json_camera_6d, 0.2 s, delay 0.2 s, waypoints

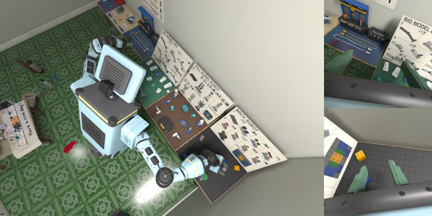R 433 429 1017, 67 59 45, -52 81 -29, 49. L -288 -541 1175, 55 -39 74, 76 59 -25, 110. Base. Camera 1223, -4 -35 -94
{"right": {"position": [0.433, 0.429, 1.017], "rotation": [0.531, 0.037, -0.846, -0.516, 0.806, -0.288], "gripper": 0.049}, "left": {"position": [-0.288, -0.541, 1.175], "rotation": [0.339, -0.705, -0.623, 0.765, 0.592, -0.253], "gripper": 0.110}, "base": [0.000, 0.000, 0.000]}

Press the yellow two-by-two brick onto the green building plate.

{"right": {"position": [0.524, 0.428, 1.037], "rotation": [0.597, -0.127, -0.792, -0.245, 0.911, -0.330], "gripper": 0.049}, "left": {"position": [-0.288, -0.541, 1.174], "rotation": [0.337, -0.704, -0.626, 0.764, 0.592, -0.254], "gripper": 0.110}, "base": [-0.001, 0.000, 0.000]}
